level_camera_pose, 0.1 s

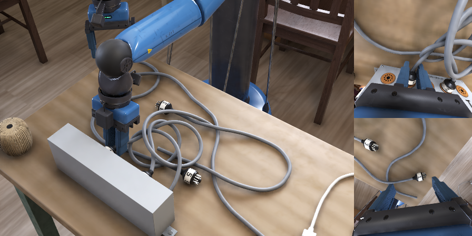R -182 699 930, 1 99 -10, -100 1 -6, 94. L -159 760 657, -9 98 -17, 82 -2 -57, 22. Camera 804, -2 72 70, 100 3 0
R455675483501599490400501494094 L460690414491598483582498443022

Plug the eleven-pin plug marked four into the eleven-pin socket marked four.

R454675482502600490400501494094 L457688411489597479583498444018
